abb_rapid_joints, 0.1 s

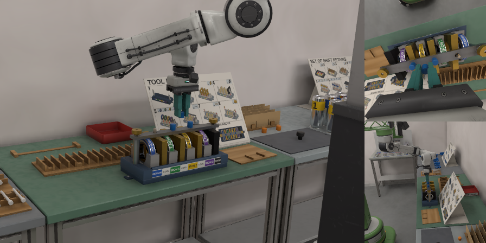R joints -52 70 96 119 -69 -95 -64, 674 -64 195, 1 0 -100, 6 100 0, 18. Torso joints 586. Base. Camera -594 866 584, 78 -57 -26, -58 -81 5
MoveAbsJ [-52.3,69.7,95.8,119.2,-69.3,-94.6,-63.7], vmax, fine, tool0;
g_MoveTo 17.6;
Set_torso [586.0];
Set_base [0.0,0.0,0.0];

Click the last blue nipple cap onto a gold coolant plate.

MoveAbsJ [-61.3,72.3,97.6,119.4,-70.9,-92.0,-48.5], vmax, fine, tool0;
g_MoveTo 0.0;
